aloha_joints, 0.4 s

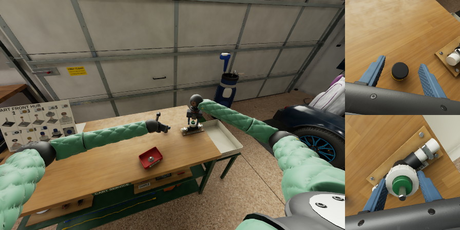R joints 47 51 -51 103 -115 98 67, 758 -345 79, 0 0 -100, -43 -90 0, 55. L joints 67 27 -91 102 30 -46 -128, 799 -128 61, 56 -51 -66, -67 -74 0, 64. Torso joints 727. Head -14 38. Camera 147 -24 698, 76 -19 -62, -24 -97 0
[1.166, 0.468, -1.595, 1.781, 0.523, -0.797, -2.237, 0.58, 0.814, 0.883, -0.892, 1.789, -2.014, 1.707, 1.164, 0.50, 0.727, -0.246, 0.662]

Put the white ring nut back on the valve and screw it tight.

[1.166, 0.467, -1.595, 1.780, 0.523, -0.797, -2.237, 0.58, 0.738, 0.838, -0.778, 1.785, -2.071, 1.766, 2.031, 0.40, 0.727, -0.247, 0.662]
